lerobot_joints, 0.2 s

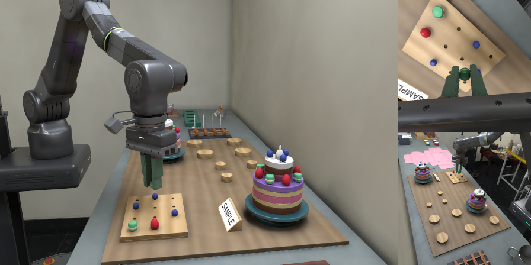R joints 49 51 62 0 67 -92, 420 -506 82, 0 0 -100, -68 73 0, 17. Torso joints 449. Base. Camera 423 -1140 357, 15 96 -25, 99 -16 0
{"j1.pos": 48.5, "j2.pos": 50.7, "j3.pos": 61.9, "j4.pos": 0.0, "j5.pos": 67.1, "j6.pos": -91.8, "grip.pos": 15, "t1.pos": 449.1, "forward.pos": 0.0, "left.pos": 0.0, "turn_left.pos": 0.0}

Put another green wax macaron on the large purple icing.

{"j1.pos": 45.3, "j2.pos": 45.4, "j3.pos": 69.3, "j4.pos": 0.2, "j5.pos": 65.2, "j6.pos": -88.6, "grip.pos": 10, "t1.pos": 449.1, "forward.pos": 0.0, "left.pos": 0.2, "turn_left.pos": 0.0}
